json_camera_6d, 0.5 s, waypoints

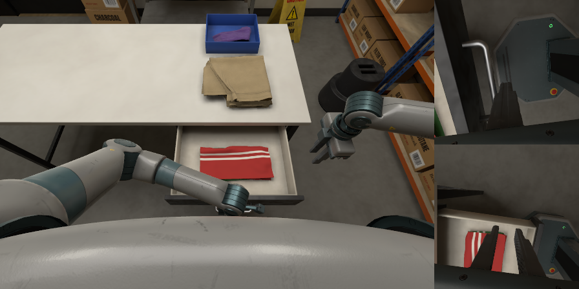R 340 38 706, 0 45 89, 0 89 -45, 30. L 48 288 800, -1 52 86, 1 86 -52, 0. Base. Head 0 63. Camera 1559, 0 -45 -89
{"right": {"position": [0.340, 0.038, 0.706], "rotation": [1.000, 0.003, -0.005, -0.005, 0.891, -0.454], "gripper": 0.030}, "left": {"position": [0.048, 0.288, 0.800], "rotation": [1.000, -0.002, 0.008, 0.005, 0.857, -0.516], "gripper": 0.000}, "base": [0.000, 0.000, 0.000], "head": [0.001, 1.097]}

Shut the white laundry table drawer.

{"right": {"position": [0.341, 0.037, 0.705], "rotation": [1.000, 0.003, -0.005, -0.005, 0.891, -0.454], "gripper": 0.030}, "left": {"position": [0.048, 0.288, 0.807], "rotation": [1.000, -0.003, 0.005, 0.005, 0.858, -0.514], "gripper": 0.000}, "base": [0.000, 0.001, 0.000], "head": [0.001, 1.096]}
